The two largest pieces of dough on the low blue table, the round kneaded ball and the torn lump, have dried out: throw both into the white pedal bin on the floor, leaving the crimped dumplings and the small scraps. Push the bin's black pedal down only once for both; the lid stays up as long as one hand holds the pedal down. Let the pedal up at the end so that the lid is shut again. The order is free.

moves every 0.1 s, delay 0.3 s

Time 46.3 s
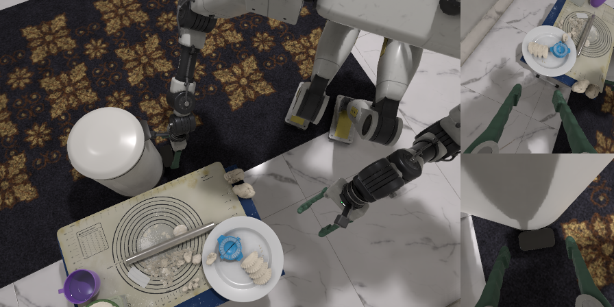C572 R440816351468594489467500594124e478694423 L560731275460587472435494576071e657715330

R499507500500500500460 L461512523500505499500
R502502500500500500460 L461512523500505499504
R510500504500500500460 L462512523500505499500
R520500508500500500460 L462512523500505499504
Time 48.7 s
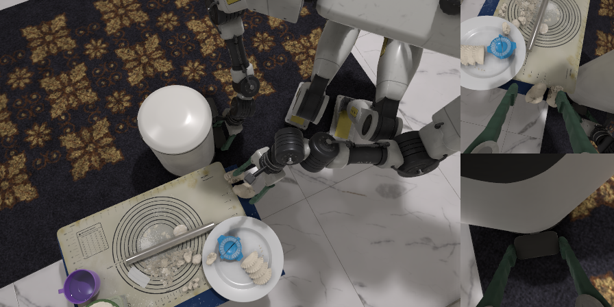C572 R496824373467594488468500595094e500698436 L515748301462590478450500587087e628705316

hold
hold
Le498497493
hold
L500500499e496495490
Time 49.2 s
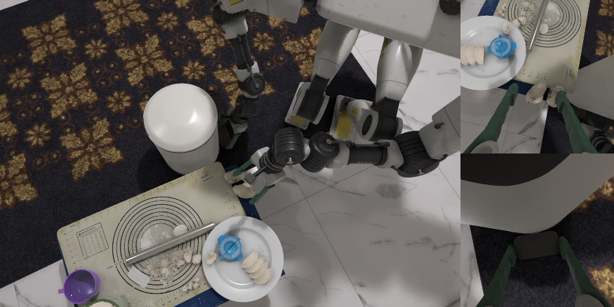C572 R498824374467594488467500595094e501698436 L515748301462590478450500587087e628705316

Le495495490
Le494494491
L500500500e494494492
Le493493491
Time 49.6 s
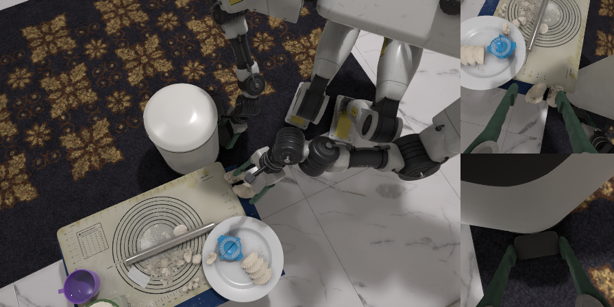C572 R498824374467594488467500595094e501698436 L515748302462589477450500587087e626703311

Le493493490
Le492492489
Le492491489
Le491489488
